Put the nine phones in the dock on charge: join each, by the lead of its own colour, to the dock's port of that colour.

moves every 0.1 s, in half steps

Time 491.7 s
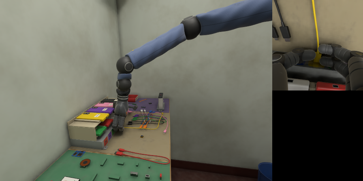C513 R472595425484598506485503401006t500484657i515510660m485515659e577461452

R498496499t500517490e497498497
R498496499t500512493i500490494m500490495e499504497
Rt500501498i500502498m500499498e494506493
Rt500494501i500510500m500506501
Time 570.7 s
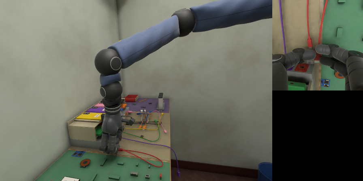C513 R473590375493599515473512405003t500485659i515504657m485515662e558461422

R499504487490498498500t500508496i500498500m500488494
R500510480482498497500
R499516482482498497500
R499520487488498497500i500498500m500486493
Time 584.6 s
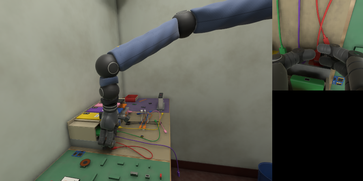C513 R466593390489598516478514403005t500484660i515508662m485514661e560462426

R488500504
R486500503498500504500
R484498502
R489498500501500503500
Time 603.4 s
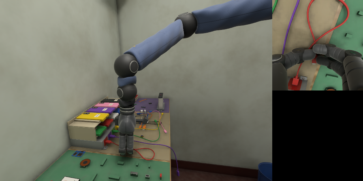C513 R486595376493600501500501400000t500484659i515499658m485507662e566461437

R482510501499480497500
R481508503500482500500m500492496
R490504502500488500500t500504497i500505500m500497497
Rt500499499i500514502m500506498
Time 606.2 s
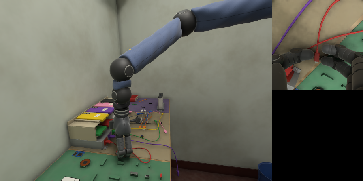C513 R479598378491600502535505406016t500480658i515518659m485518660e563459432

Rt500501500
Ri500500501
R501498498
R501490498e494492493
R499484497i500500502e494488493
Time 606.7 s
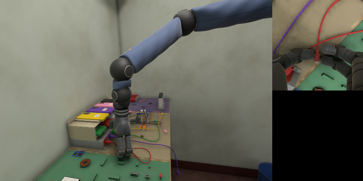C513 R479598378491600502535505406015t500481658i515518660m485518660e563458432

R497486497i500500501e497500497
R499494497e499506497
R498496499i500500499
R499498497
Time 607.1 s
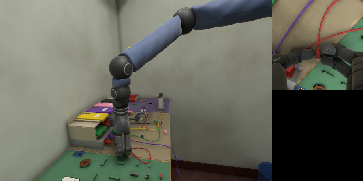C513 R478596378491600502535505406015t500481658i515518661m485518660e563457432

R502504496
R501506498
R501506498
R501506498
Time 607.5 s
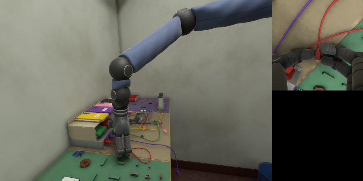C513 R478598378491600502535505406015t500481658i515518660m485518660e563458432

hold
R501500498
hold
Ri500500501
Rt500504500i500497501m500496500
Rt500505500i500496501m500495500
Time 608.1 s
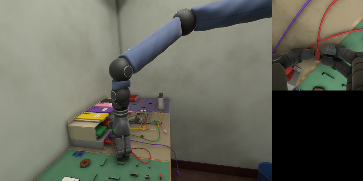C513 R478598378491600502535505406014t500481658i515518659m485517660e562458431

Rm500495500
Rt500504500i500495500m500495500
Rt500498500i500495500m500499500
Rt500498500i500495500
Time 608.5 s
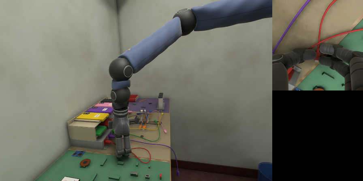C513 R478598378491600502535505406006t500485659i515513660m485513661e562458431

Ri500495500
Ri500496500
Ri500496501
Rt500504498i500499499m500497498
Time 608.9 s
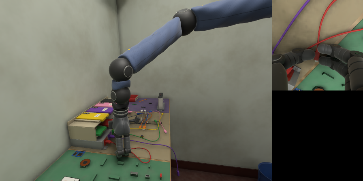C513 R478598378491600502535505406006t500483659i515509660m485513660e562458431

R503498499i500499499
R501484498m500497499
R501468498
R501460498t500503499i500498499m500497499
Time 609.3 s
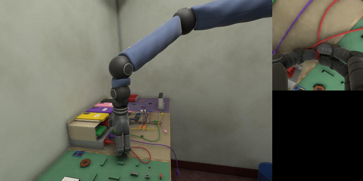C513 R478595378491600502535505406003t500485658i515509660m485512660e563456432

R501462498t500504499i500497499
R502474496
Rt500505498i500496498m500495498
R501498498500500500500
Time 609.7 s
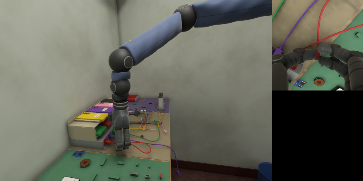C513 R478590378491600502535505406003t500485658i515509660m485513660e563453433

Rt500506497i500495497m500494497
hold
hold
Rt500507496i500494497m500493497
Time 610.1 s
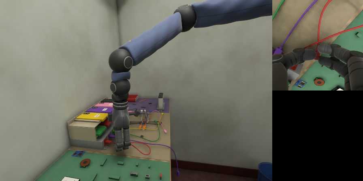C513 R478590378491600502535505406003t500485658i515509660m485513660e563453433

hold
R501494498t500508495i500493496m500492496
R496476498498508506500
R493456501495518511500t500510494i500492495m500491495
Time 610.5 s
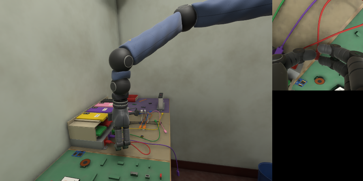C513 R477588378489599501532505405003t500485658i515509660m485513661e564452435

R490444502493524512500
R490444502493524512500
R491446511495526511500t500511494i500491495m500490495e519478527
R492450520496528509500
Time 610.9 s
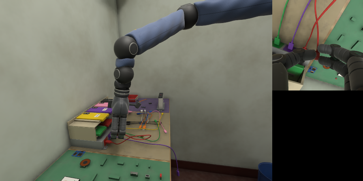C513 R475576380480598500513503401003t500486658i515509661m485513661e569448442

R496464535498526506500t500512493i500490494m500489494
R504482547497524501500
R507496555498520499500t500513492i500489493m500488493
R509506556500514496500
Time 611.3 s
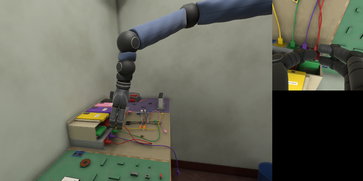C513 R475572391478597502495501400003t500486659i515509661m485513661e575447449

R507510555500514494500
R506510552500514496500t500514492i500488493m500486493e510506513
R506512552500512496500
R505514550499510493500t500515491i500487492m500486492
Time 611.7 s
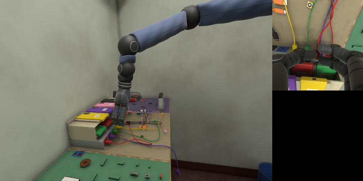C513 R477575403482598503485500401002t500486659i515509661m485513661e578448453

R499520543499508493500t500516490i500486492m500485492
R492522536500506494500
R481520525t500517489i500485491m500484491
R477514514501500498500
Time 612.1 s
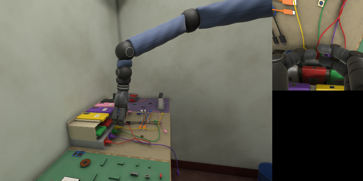C513 R475580412487599503480500402002t500486659i515509661m485513662e577452452

R484506506t500518488i500484490m500483490
hold
hold
Rt500519487i500483489m500482489
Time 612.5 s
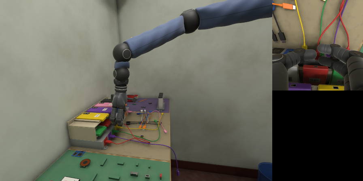C513 R473581413487599503481500402002t500486659i515509662m485513662e576453451

R499496497
R487498501503500497500t500520486i500482488m500481488
R477498503504502495500
R476498501
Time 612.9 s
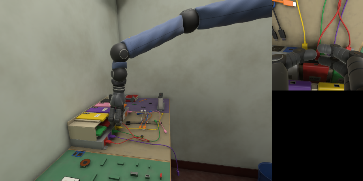C513 R470581414489599504480502402002t500486659i515509662m485513662e573453447

R481498503
R488498502
R494496500
hold
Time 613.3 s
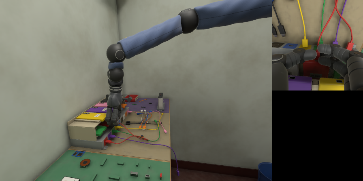C513 R467581415489599505480502402002t500486659i515509662m485513662e571454445

hold
R498496499495500502500
R498496499493500501500
R496496500502500501500
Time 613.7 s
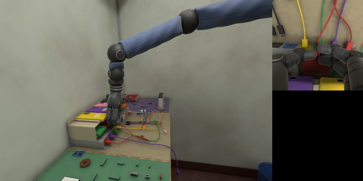C513 R467581415489599502480499402002t500486659i515509662m485513662e572454446

R494496498513500499500
R495496496512500498500
hold
hold
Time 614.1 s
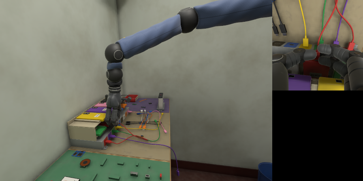C513 R467581415490599508480506402002t500486659i515509662m485513662e570453443

R496498500497500503500
R494498500494500504500
R491498501
R489498500500500504500e495502496
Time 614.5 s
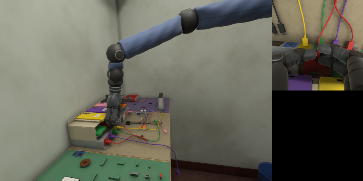C513 R467581415488599505480503402002t500486659i515509662m485513661e571454445

R487498499
R487496499
hold
hold
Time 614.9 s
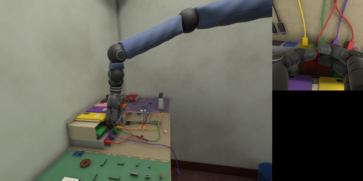C513 R466581415487599505481503402002t500486659i515509662m485513661e571453445

R485496500
R482496501
hold
R482496501500502500500
hold
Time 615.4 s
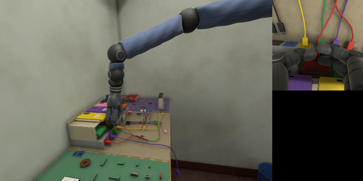C513 R466581415487599505481503402002t500486659i515509662m485512661e571454445

hold
R492496499
R499496497i500483488m500482489
R501496498t500514490i500489492m500487492
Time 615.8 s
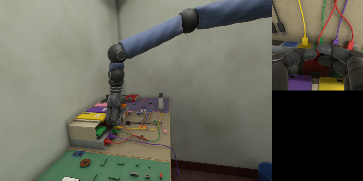C513 R466581415487599505481503402002t500486659i515509662m485512661e571453445

Rt500502496i500501496m500498496
R500496496t500494500i500510498m500506498
Rt500492500i500512499m500507499
Rm500508501
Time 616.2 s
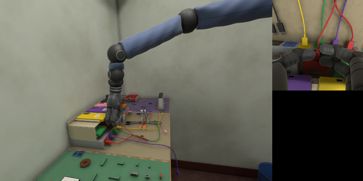C513 R466581415487599505480503402012t500482658i515516659m485516659e571453446

Rt500497500i500504501m500504501
hold
hold
hold
R503504499501496503500i500501500
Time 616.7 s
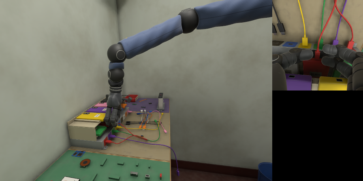C513 R466581415487599505480503402019t500478658i515520660m485520660e572453446

R504508500501490503500
R504510500503488503500
R503510497502490505500
R503504497501494503500
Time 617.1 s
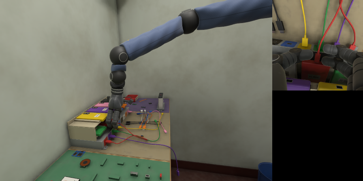C513 R467584415484599506487504401020t500479658i515521660m485520660e573454447

hold
hold
Rt500504500i500496500m500496500
Rt500505500i500495500m500495500
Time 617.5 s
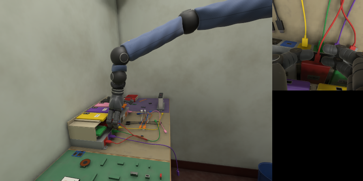C513 R467584415484598506489504401016t500480658i515519660m485518660e573454448

Ri500495500m500495500
Rt500503500i500495500m500495500
Rt500503500i500495500m500495500
Rt500503500i500495500m500501500
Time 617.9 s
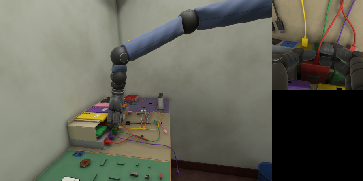C513 R467584415484598506489504401007t500484659i515513660m485514661e573454448

R501498498t500498500i500495500
Ri500494499m500501499
Ri500494499
Ri500494500
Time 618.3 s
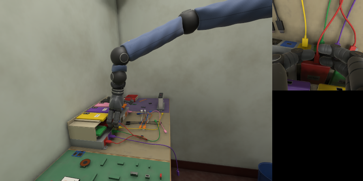C513 R467584415484598506489504401008t500482659i515509661m485515660e573454448

Ri500494499
Rt500502499i500499499
Rt500509496i500494496m500494498
Rt500516491i500489492m500488494
